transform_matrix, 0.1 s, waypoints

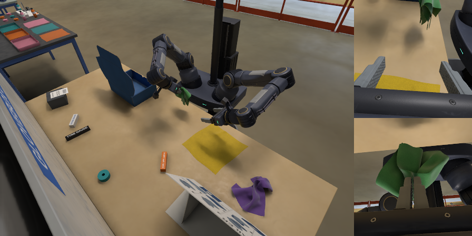R 412 35 985, -63 6 -77, -10 -100 0, 3. L 437 262 946, -10 -86 -50, -99 12 0, 88. Base. Camera 1095 649 1675, -52 -49 -70, -64 77 -6
right matrix: 0.767 -0.096 -0.634 0.412 -0.075 -0.995 0.060 0.035 -0.637 0.002 -0.771 0.985; gripper: 0.003
left matrix: -0.059 -0.993 -0.101 0.437 -0.492 0.117 -0.863 0.262 0.868 -0.001 -0.496 0.946; gripper: 0.088
base: 0.000 0.000 0.000

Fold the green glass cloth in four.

right matrix: 0.767 -0.096 -0.635 0.412 -0.075 -0.995 0.060 0.035 -0.637 0.002 -0.771 0.985; gripper: 0.000
left matrix: -0.032 -0.995 -0.093 0.420 -0.305 0.098 -0.947 0.224 0.952 -0.002 -0.306 0.947; gripper: 0.092
base: 0.000 0.001 0.000
